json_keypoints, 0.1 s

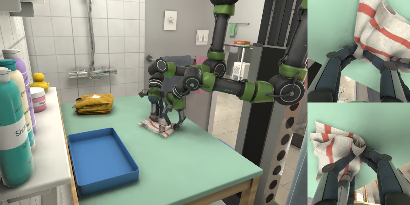R 462 -146 819, -11 8 -99, -71 -70 3, 10, tips 0 -17 145, 12 9 147, -12 10 147. L 427 -51 818, -6 -4 -100, 62 -79 0, 10, tips 0 19 145, 12 -8 147, -12 -9 147. Base. Camera 890 696 1238, -41 -85 -34, -91 42 3
{"right": {"points": [475.8, -155.3, 938.2, 472.6, -135.4, 819.0, 451.4, -156.2, 819.7], "thumb": [0.0, -17.0, 145.5], "index": [11.5, 9.3, 146.8], "middle": [-11.5, 10.4, 147.0]}, "left": {"points": [434.1, -45.3, 937.7, 436.8, -62.5, 818.0, 418.1, -38.6, 818.0], "thumb": [0.0, 18.9, 144.7], "index": [11.5, -8.3, 146.9], "middle": [-11.5, -8.7, 146.7]}, "base": [0.0, 0.0, 0.000]}

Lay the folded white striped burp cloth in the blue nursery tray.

{"right": {"points": [478.0, -152.5, 935.5, 470.6, -136.4, 816.4, 456.4, -150.5, 817.1], "thumb": [0.0, -12.6, 145.7], "index": [11.5, 3.4, 146.9], "middle": [-11.5, 4.4, 147.0]}, "left": {"points": [436.7, -48.8, 935.1, 437.9, -64.5, 815.4, 421.5, -43.5, 815.4], "thumb": [0.0, 20.1, 145.2], "index": [11.5, -2.2, 146.9], "middle": [-11.5, -3.7, 146.8]}, "base": [0.1, -0.1, 0.000]}
